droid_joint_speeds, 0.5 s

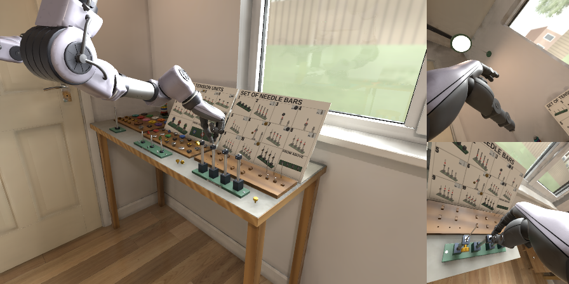R joints -33 -5 108 -43 -54 72, 258 -331 158, 5 -3 -100, 58 -82 6, 0, tips 15 42 125, 21 53 126, 5 44 69, -12 41 61, -27 38 55. L joints -58 15 135 1 28 -1, 288 257 449, 92 -15 -37, -34 20 -92, 96, tips 15 12 123, 26 -105 124, 5 -106 125, -16 -106 122, -40 -102 103. Torso joints 771. Base. Camera -446 -621 434, 87 35 -35, 38 -92 1

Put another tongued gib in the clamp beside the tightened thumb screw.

[0.01, -0.01, -0.03, -0.04, -0.01, 0.10, 1.00, 0.000, 0.000, 0.000, 0.000, 0.000, 0.000, 0.000, 0.000, 0.000, 0.000, 0.000, 0.000, 0.000, 0.000, 0.000, 0.00, 0.00, 0.00, 0.00, 0.00, 0.00, 0.00, 0.000, 0.000, 0.000, 0.000, 0.000, 0.000, 0.000, 0.000, 0.000, 0.000, 0.000, 0.000, 0.000, 0.000, 0.000, 0.000, 0.000, 0.000, 0.000]
